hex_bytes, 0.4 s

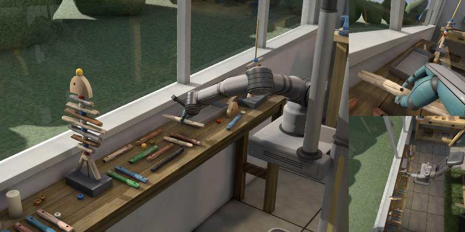R 41 882 1858, -45 85 29, 55 0 84, 10, tips 13 23 105, 13 54 106, 6 37 57. Base. Camera 957, 0 42 91, 100 0 0

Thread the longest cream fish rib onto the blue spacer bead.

91F6C347D9F08014EFFFF80A82C7F380B7D17F68018017E0800800800
